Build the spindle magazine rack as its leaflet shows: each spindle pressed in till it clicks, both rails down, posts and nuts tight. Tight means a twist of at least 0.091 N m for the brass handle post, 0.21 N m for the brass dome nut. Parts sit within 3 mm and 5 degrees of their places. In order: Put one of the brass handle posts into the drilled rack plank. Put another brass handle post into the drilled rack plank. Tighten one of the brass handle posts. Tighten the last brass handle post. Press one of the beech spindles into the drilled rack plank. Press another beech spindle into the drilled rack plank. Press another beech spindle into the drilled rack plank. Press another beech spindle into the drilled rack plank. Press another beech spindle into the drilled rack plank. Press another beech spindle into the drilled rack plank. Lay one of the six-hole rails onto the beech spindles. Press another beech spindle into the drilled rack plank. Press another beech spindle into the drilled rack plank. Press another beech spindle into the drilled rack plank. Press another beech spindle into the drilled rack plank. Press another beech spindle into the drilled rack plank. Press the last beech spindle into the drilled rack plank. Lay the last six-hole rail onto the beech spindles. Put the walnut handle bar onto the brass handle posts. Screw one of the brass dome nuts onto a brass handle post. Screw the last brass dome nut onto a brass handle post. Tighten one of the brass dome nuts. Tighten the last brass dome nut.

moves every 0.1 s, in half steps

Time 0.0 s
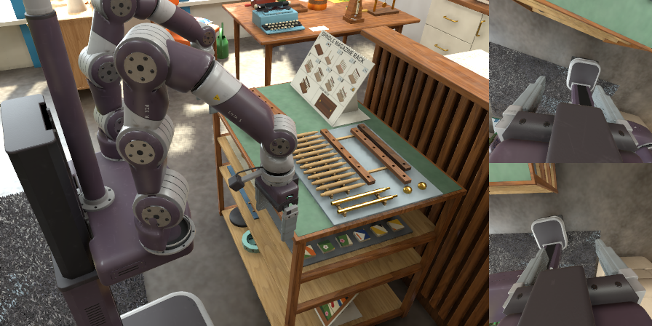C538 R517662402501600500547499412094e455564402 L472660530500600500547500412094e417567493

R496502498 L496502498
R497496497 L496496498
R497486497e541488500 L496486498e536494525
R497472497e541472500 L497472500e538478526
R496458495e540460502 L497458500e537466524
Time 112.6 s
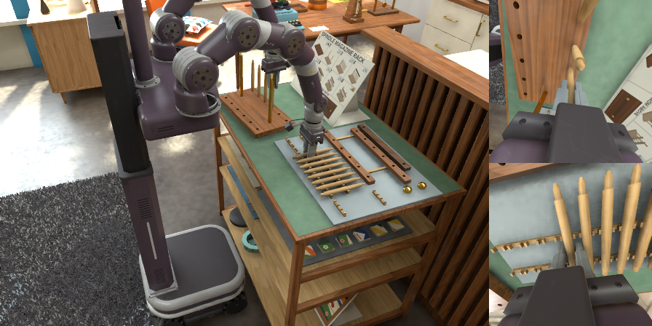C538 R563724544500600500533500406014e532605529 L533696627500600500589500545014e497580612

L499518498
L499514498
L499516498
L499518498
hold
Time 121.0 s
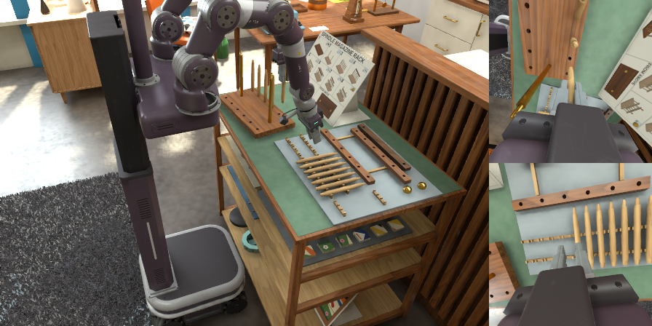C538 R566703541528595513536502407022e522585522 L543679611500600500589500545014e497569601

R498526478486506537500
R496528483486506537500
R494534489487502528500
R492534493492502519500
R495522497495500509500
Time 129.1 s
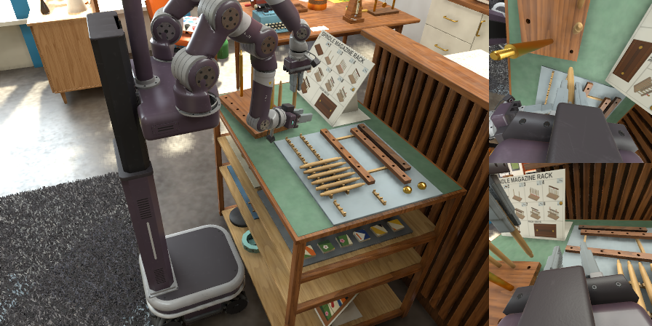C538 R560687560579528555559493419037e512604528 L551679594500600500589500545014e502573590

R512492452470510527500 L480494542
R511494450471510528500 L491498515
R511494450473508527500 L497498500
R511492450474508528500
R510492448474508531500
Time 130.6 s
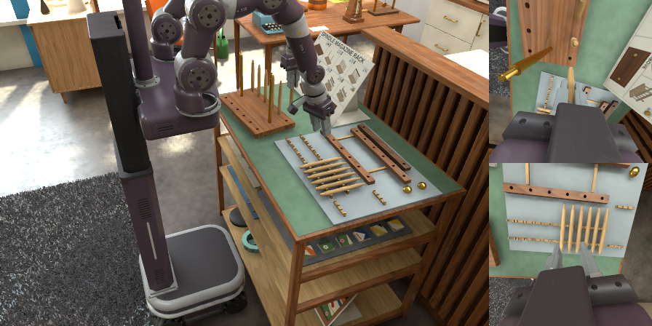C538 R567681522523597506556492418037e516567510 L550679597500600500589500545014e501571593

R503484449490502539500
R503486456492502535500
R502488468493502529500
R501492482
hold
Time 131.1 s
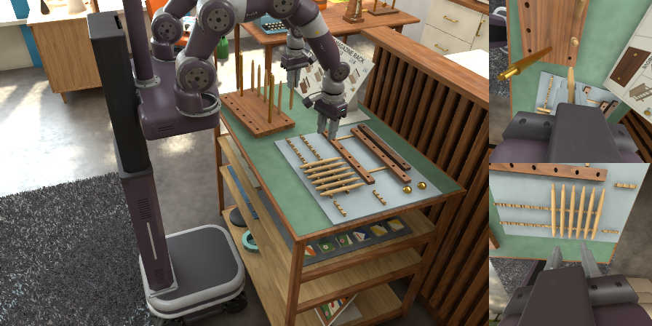C538 R568679513501600501556500417037e523568506 L550679597500600500589500545014e501571593

R496498498498500501500 L496498501
hold
R498498501
L497502503
L489518509
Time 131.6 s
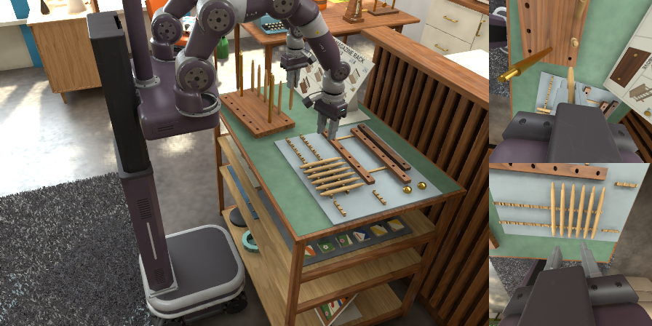C538 R568679513500600500556500417037e523568506 L550679597500600500589500545014e501571593

L481536515499498498500
L481548515
L489552509499500498500
L495546504
L498536501
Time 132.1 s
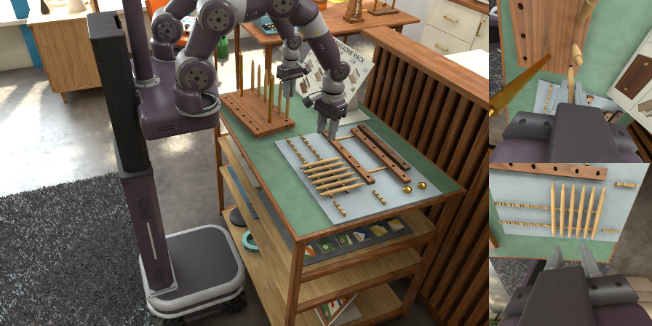C538 R568679513500600500556500417037e523568506 L547692600500600499589500545014e504578595

L498532501
L497528500
L497524500
L497520500
L498514501
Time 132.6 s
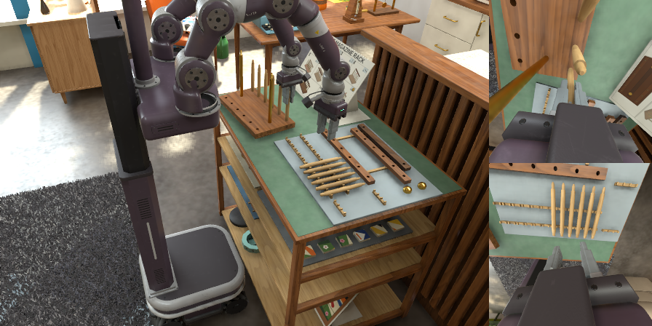C538 R568679513500600500556500417037e523568506 L547697600500600499589500545014e506583596

L497518500
hold
L498516501
hold
hold
R496504473500498500500 L498506501500500500520
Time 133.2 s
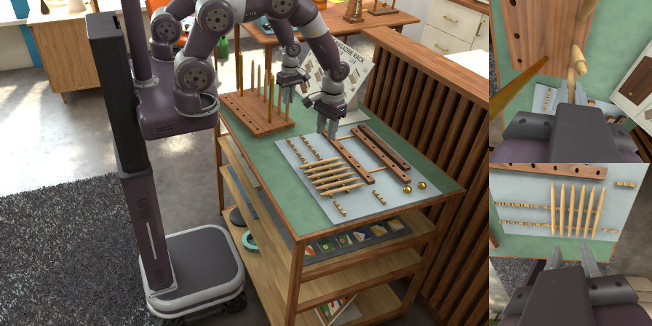C538 R568679513500600500556500417037e523569506 L547698600500600500589500545014e506583596

R492510442500494500500 L500498497
R488514415500492500500 L510486477
R481516397500490500500 L520470458
R480516385499490498500 L522436454
R480516385499490498500 L512408464
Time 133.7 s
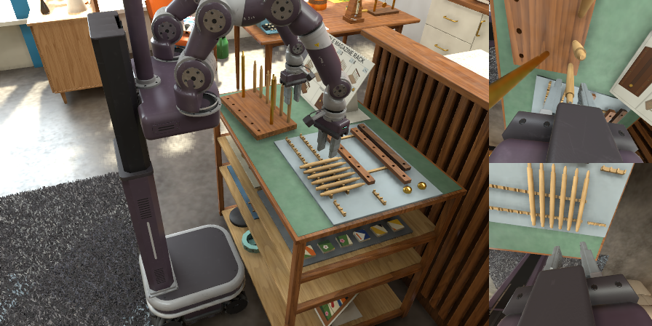C538 R566683491500600501562500422037e523569493 L550692594500600500589500545034e505580591

R480518388500490500500 L507398479
R482518391497490500500 L501394492
R482518391497490500500 L497392500
R482516391497488500500 L490398503
R481516390497488500500 L463420517
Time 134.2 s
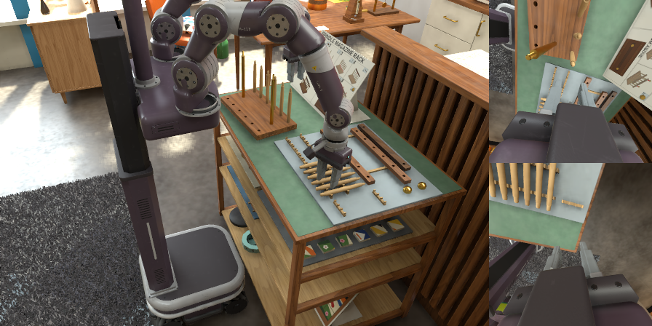C538 R561688463500600501569501428037e523574476 L551665591501600500589500545034e496563589

R482518389497488500500 L432444534
R482516391499486498500 L412472547
R481516390499486498500 L406484555501500502500
R484516390497484500500 L404492554
R482518389497482500500 L403494555
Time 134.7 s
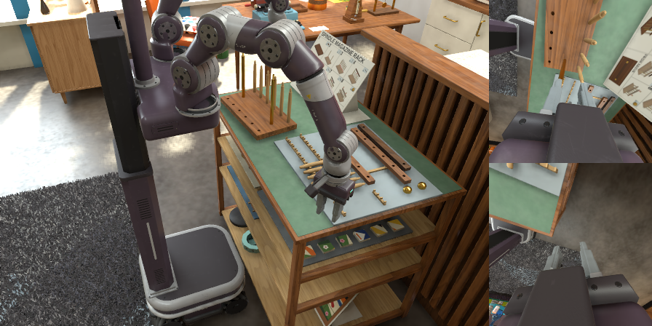C538 R557693434500600501578501437037e521582459 L531657602501600500589499545034e481551594

R482518389497482500500 L404496554
R482518391497484500500 L402496553
R485514404 L402494553
R488510425 L403494555
R492504458497502500500 L404494554
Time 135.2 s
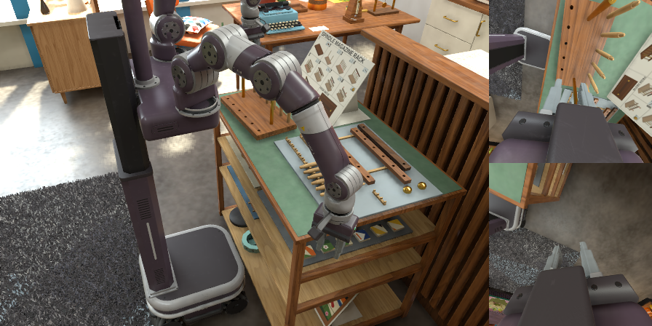C538 R554697408500600501584501446037e518593445 L507656615501600500589499545034e466544599

R496500485 L404496554
L415496548
L432496539
L461498521
hold
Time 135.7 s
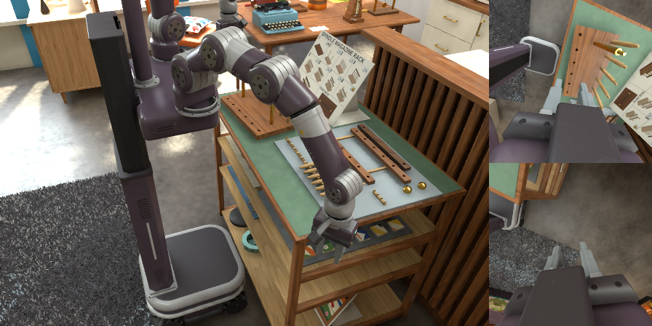C538 R553698406500600500583500445037e518594444 L489655626501600500589499545034e456541601

hold
L497500503
hold
hold
L495500504
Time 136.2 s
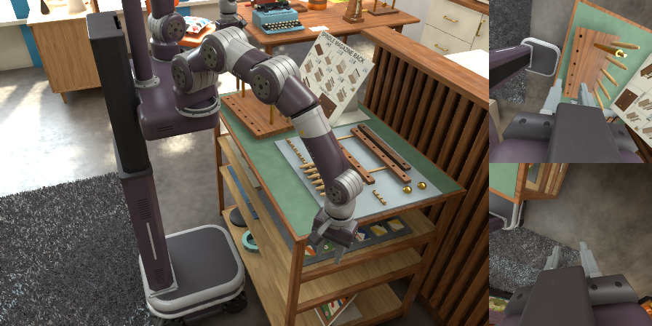C538 R553698406500600500583500445037e518594444 L489655626500600500589500545034e456541601

R496496501 L497500505
hold
hold
hold
B500500502
B498501512
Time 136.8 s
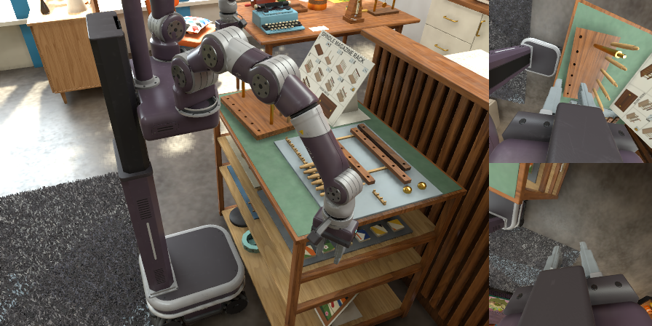C538 R553698406500600500584500445037e518594444 L488655627500600500589500545034e456541602

B494501526
B491502542
B489503555
B487503565
B485503571
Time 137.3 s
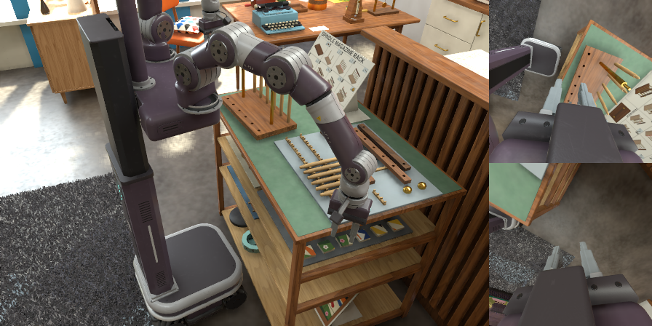C538 R568697426500600500591500459037e526594457 L469655633500600500581500559034e440541603

R498498501 B484503574
B483503573
B485503568
B488503558
B491503545
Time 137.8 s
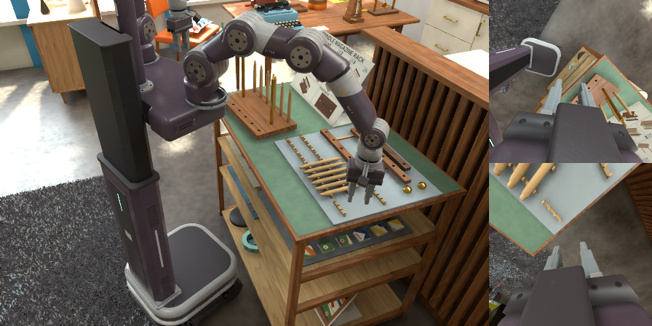C538 R584697459500600500598500483037e534590480 L437655636500600500564499577034e414541599

B494502529
B498500514
B500499510
B501499519
B501500535
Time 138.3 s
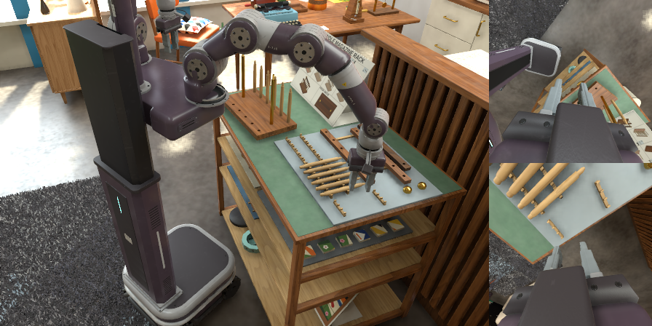C538 R589698471500600500600500490037e536591488 L428655635500600501558500582034e408541598

B501500550
B500501562
B500501569
B501500574
B501500573
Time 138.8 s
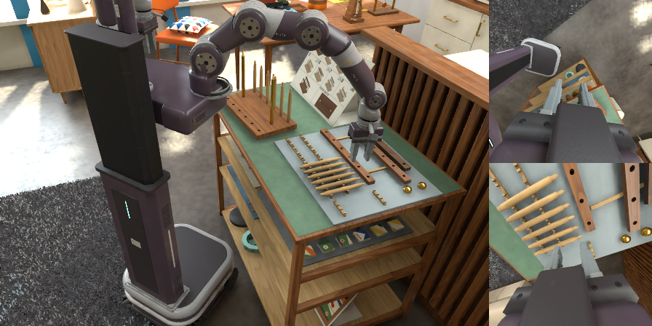C538 R597697509500600500599500513037e543590514 L405655634500600500538500593034e394541593

B500500569
B500501560
B500501549
B500500535
B500500519
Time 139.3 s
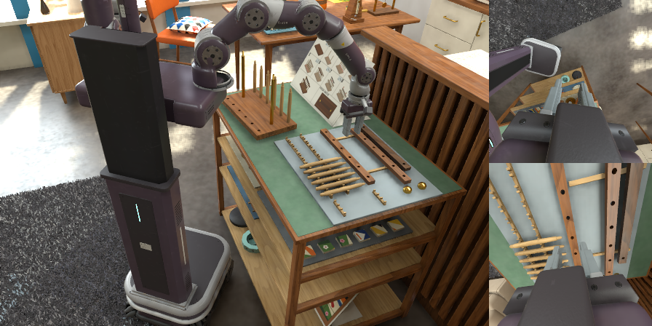C538 R598697544500600499595500532037e544590538 L384655628500600500519500598034e383541586

hold
hold
hold
hold
R492546496 L496502498
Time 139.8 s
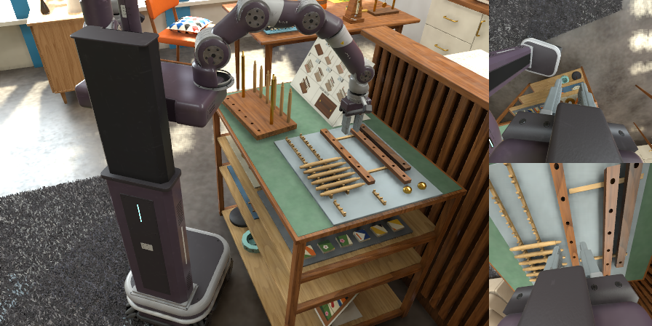C538 R598697546500600500594500533037e544590540 L384655628500600500518500598034e382541585

R492590493 L496502498
R492604493500502500500
R493586495
R492564496
R493540498
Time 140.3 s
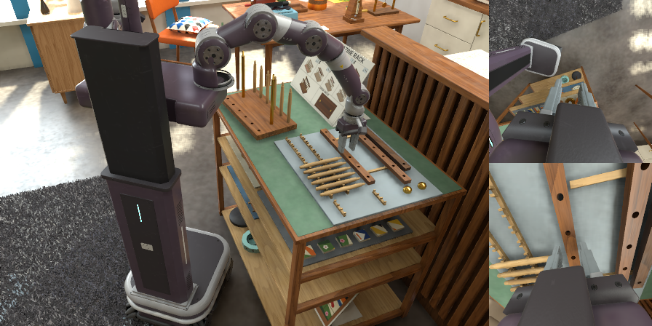C538 R598719546499600500595501533037e548608540 L384655628500600500518500598034e382541585

R493528498
R493522498
R496512498
R496504498
hold
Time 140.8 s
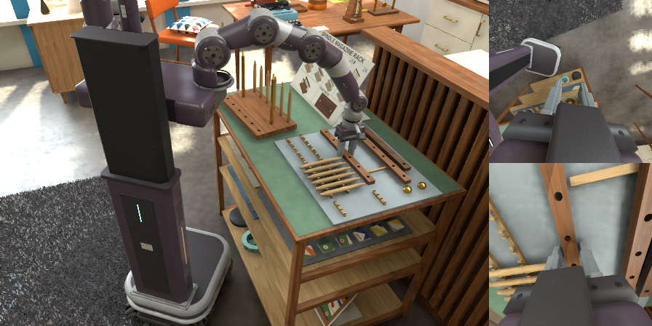C538 R597724546500600500595500533037e548612540 L384655628500600500518500598034e382541585

R496498498502500499463
R496498498
hold
hold
hold
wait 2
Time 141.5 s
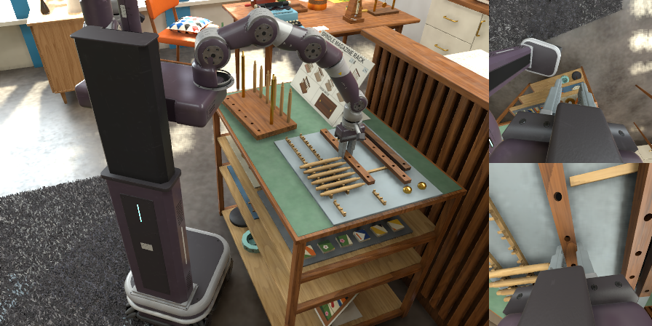C538 R598724545500600500595500532025e548612540 L384655628500600500518500598034e382541585

R494468499
R493436503
R484412515500504500500
R473404530498508501500
R460410553498514501500
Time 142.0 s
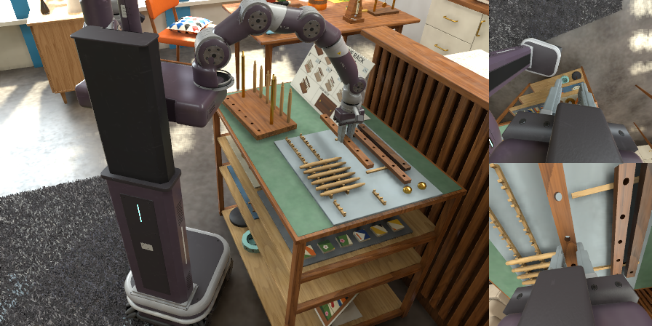C538 R595706550501600499596499529025e545597542 L384655628500600500518500598034e382541585

R447424568501518502500
R442434578501520502500
R442438578501518502500
R440440579500516503500
R440440579500516503500
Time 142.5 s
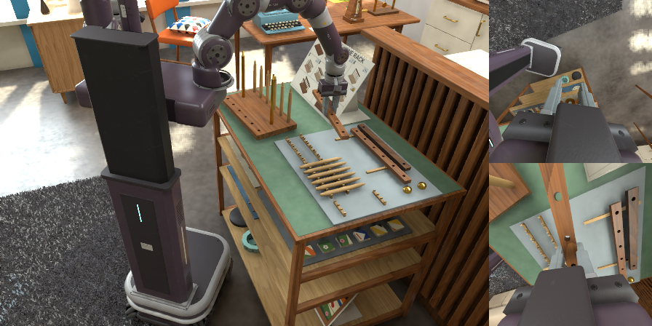C538 R581689570501600499599499513025e535579553 L384655628500600500518500598034e382541585

R440440582501516502500
R439442580501514502500
R437444581501514502500
R437450584501510502500
R436464587501498502500
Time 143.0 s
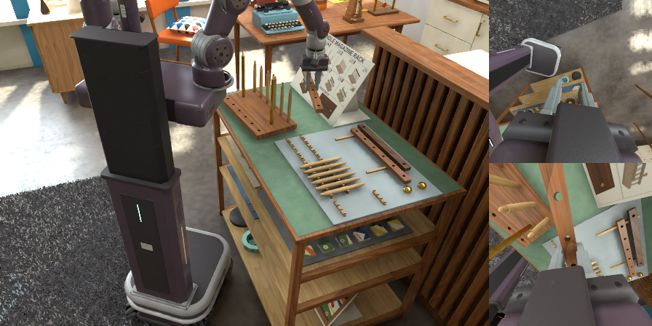C538 R566676592501600500600499502025e522567563 L384655628500600500518500598034e382541585

R433476592501484502500
R431488593501474502500
R431494593501470502500
R430498592501470502500
R429496593501470502500
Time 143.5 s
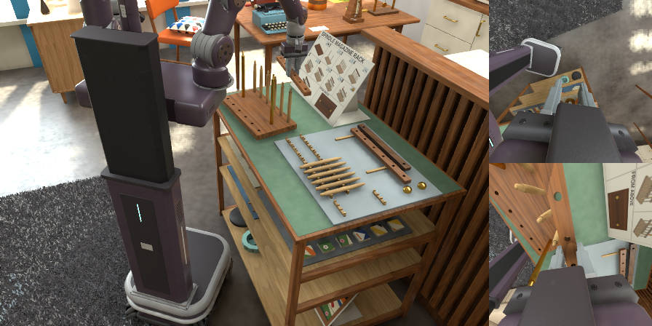C538 R549673616500600500597500525025e513567575 L384655628500600500518500598034e382541585

R429496593501470502500
R430496592502472499500
R440498579502476499500
R450498563501482502500
R469498535501490502500
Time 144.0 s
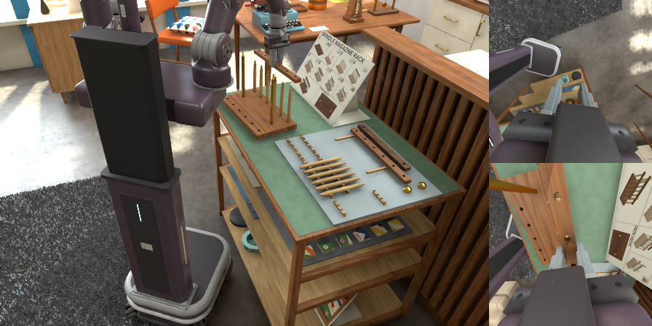C538 R535673637500600499590500544025e505571586 L384655628500600500518500598034e382541585

R486498511
hold
hold
R488508482503500500500
R479518468
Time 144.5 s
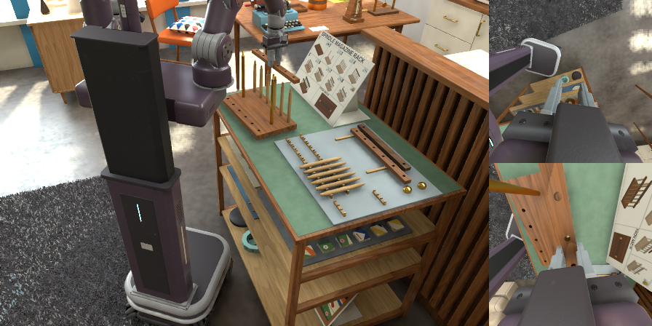C538 R534674635500600501589500545025e504571586 L384655628500600500518500598034e382541585

R481524469
R487522480
R492524491
R495524497
R495524497
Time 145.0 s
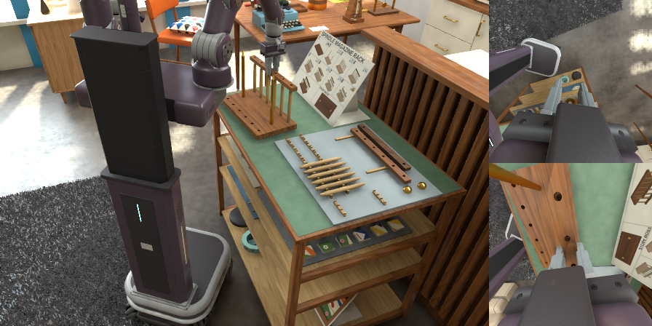C538 R532680632500600501589500545025e504572586 L384655628500600500518500598034e382541585

R495520497
R496518498502500499500
R497516497
R497512497
hold
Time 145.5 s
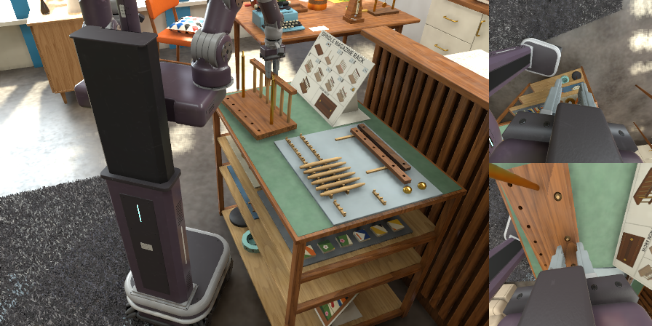C538 R532683632500600501589499545025e504574587 L383655627500600500518500598034e382541585

hold
hold
R496504498
R496502498502500499511
R496500498
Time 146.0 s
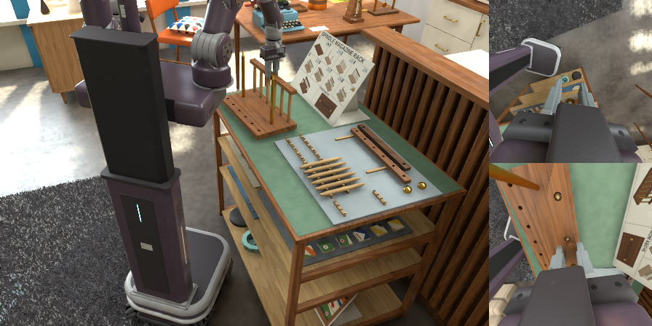C538 R532683632500600501590499545036e504574587 L384655628500600500518500598034e382541585

hold
hold
R495496497
R495478497500504500500
R492460496500510500500
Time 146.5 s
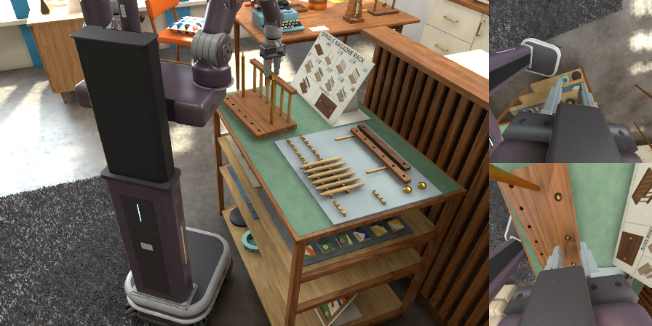C538 R532680632501600502590499543036e504573587 L384655628500600500518500598034e382541585

R486452498500520500500
R476454499498530501486
R469456499498534501500
R462460500498536501500
R456462499500536500500
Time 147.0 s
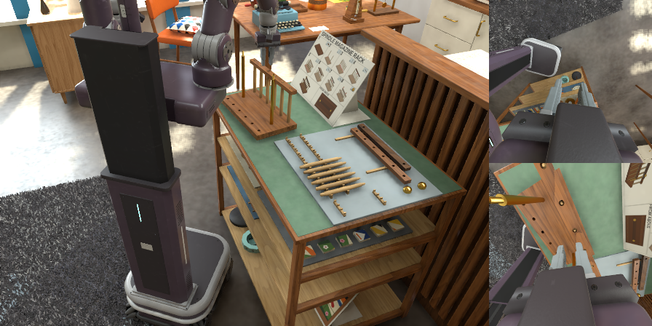C538 R525669633500600501599500516022e499565583 L384655628500600500518500598034e382541585

R452464500500536500500
R450464499498536501500
R449464500498536501500
R449464500498534501500
R450464502498534501500
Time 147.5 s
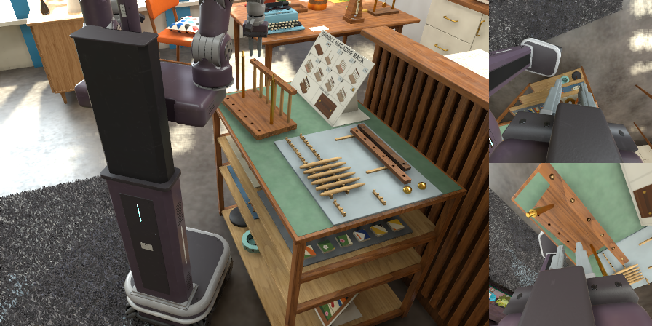C538 R513659633500600501599500484022e491558579 L384655628500600500518500598034e382541585

R456470499498530501500
R464476500500524500500
R479486499500514500500
hold
hold
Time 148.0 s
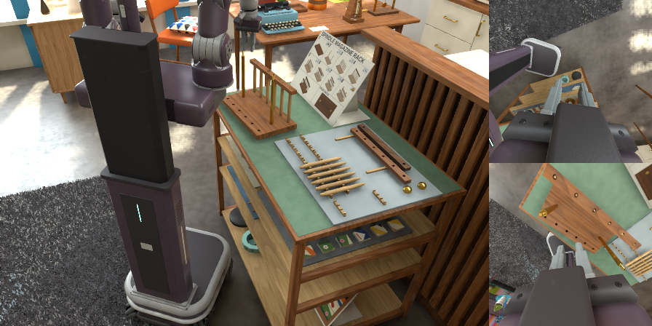C538 R507655634500600501595500470022e487555577 L384655628500600500518500598034e382541585

hold
hold
hold
R495502497
R493504498
hold
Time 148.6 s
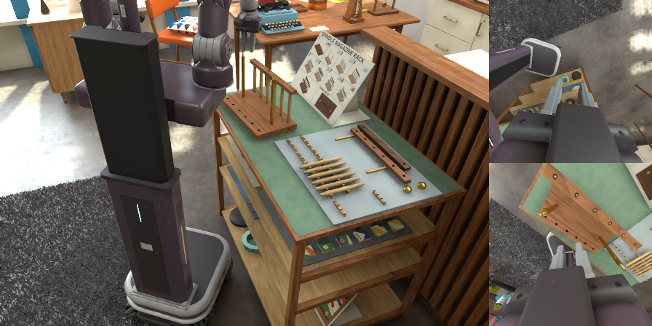C538 R507655634500600501595500470022e487555578 L384655628500600500518500598034e382541585

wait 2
B500500498
B500500488
B500499472
B500499456
R499502496 B500499443
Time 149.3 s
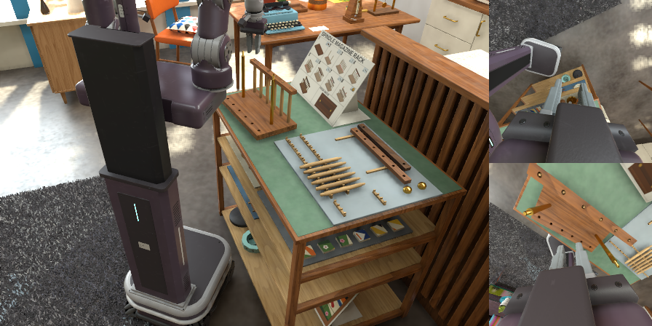C538 R514655627500600501593500463022e491555573 L391655630500600500525500597034e386541588

B500499435
B500498429
B500498425
B501498427
B501499434
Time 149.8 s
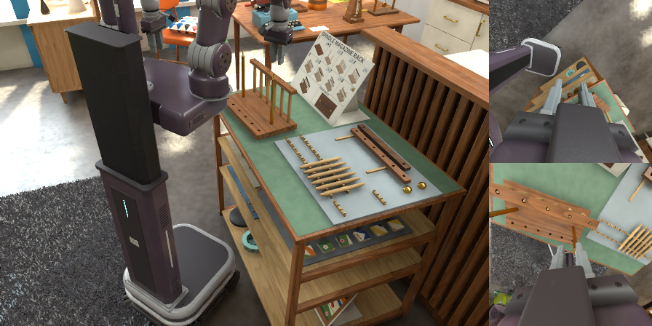C538 R536655601500600501581500441022e499555555 L417655635500600500548500588034e402541595

B500499442
B500499455
B500499470
B500500486
B501499490
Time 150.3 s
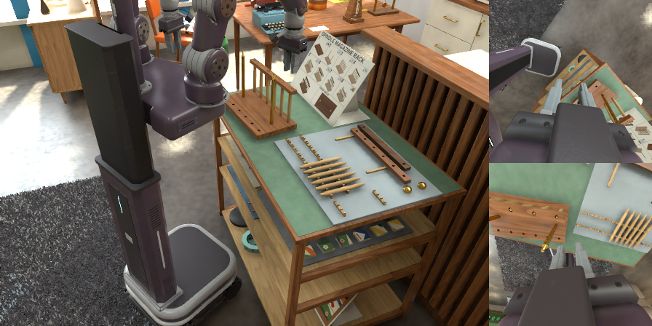C538 R545655585500600501571500430022e502555544 L432655635500600500560500580034e412541598

B504498480
B507498464
B510497450
B512496439
B513495432
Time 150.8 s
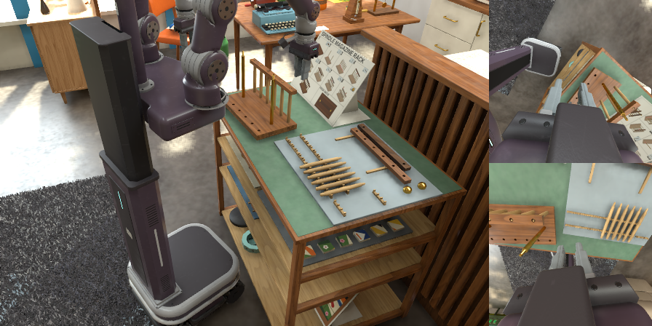C538 R555656569500600500561500421022e507555535 L450655635500600500571500571034e425541601

B513495427
B513495427
B512495431
B511495439
B510496450
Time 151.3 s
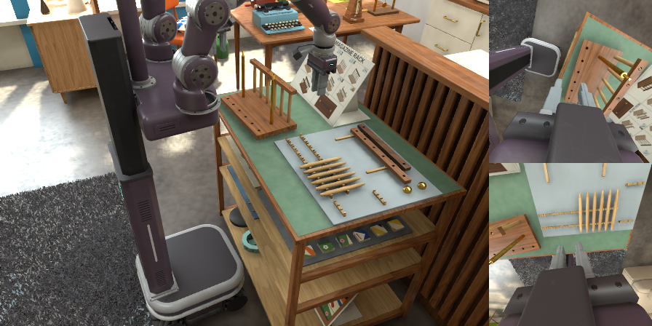C538 R565655539501600500539500408022e514557517 L480655629500600500586499551034e450541601

B508497463
B504499480
hold
hold
hold
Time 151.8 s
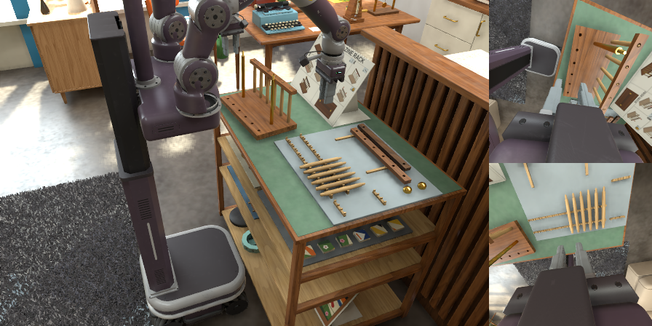C538 R568655530501600500533500406022e514557512 L489655625500600500589500545034e457541600

hold
hold
hold
hold
hold
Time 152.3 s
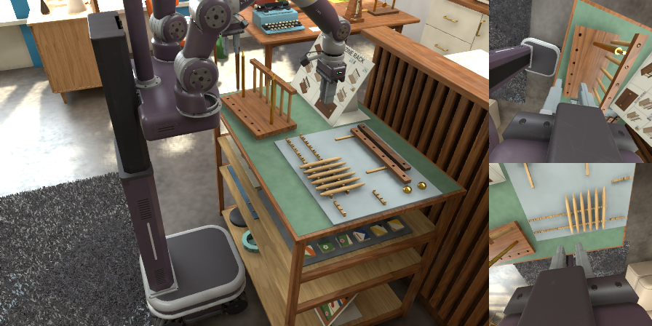C538 R568656530500600500533500406022e515557512 L490655626500600500589500545034e457541601

hold
hold
R499526498
R499556498
R497580497
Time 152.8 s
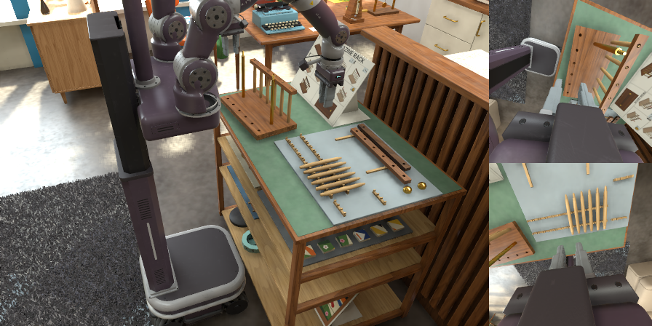C538 R568661530500600500533500406022e517560513 L490655626500600500589500545034e457541601

R497594497
R496600498
R497600500
R497602500500500500500
R499602498
